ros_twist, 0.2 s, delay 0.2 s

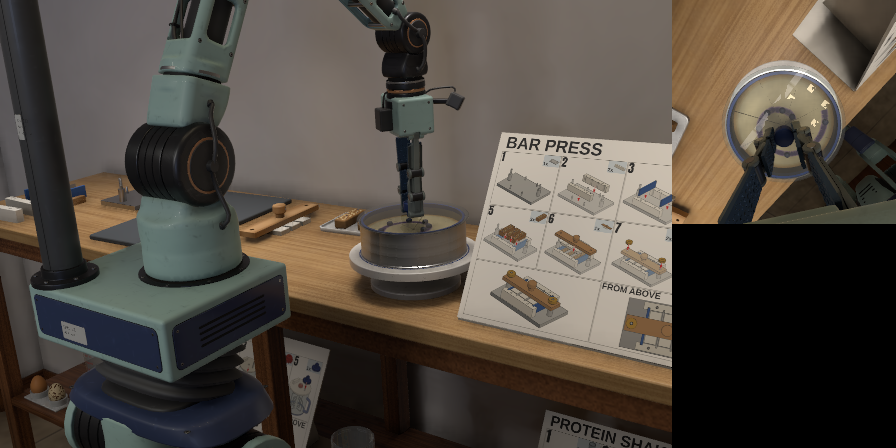R 462 -71 146, 0 0 -100, -62 -79 1, 26. Base. Camera -687 -825 538, 75 60 -29, 61 -79 -8

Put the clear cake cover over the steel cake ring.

twist: {linear: {x: 0.000, y: 0.000, z: 0.000}, angular: {x: 0.00, y: 0.00, z: 0.00}}
gripper: {position: 0.046}
cmd_vel: {linear: {x: 0.000, y: 0.000}, angular: {z: 0.00}}
